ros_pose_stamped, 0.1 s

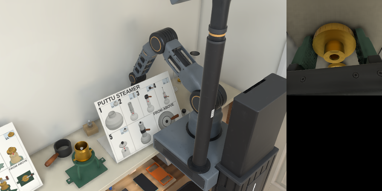R 521 7 14, -1 0 -100, -100 -7 1, 66. Base. Camera -506 782 1040, 63 -50 -60, -63 -77 -2
pose: {position: {x: 0.5212, y: 0.0067, z: 0.0139}, orientation: {x: 0.732, y: -0.681, z: -0.004, w: 0.001}}
gripper: {position: 0.0656}
base: {forward: 0.0000, left: 0.0000, turn_left: 0.000}

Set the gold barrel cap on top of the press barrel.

pose: {position: {x: 0.5189, y: 0.0131, z: 0.0385}, orientation: {x: 0.746, y: -0.666, z: -0.003, w: 0.001}}
gripper: {position: 0.0556}
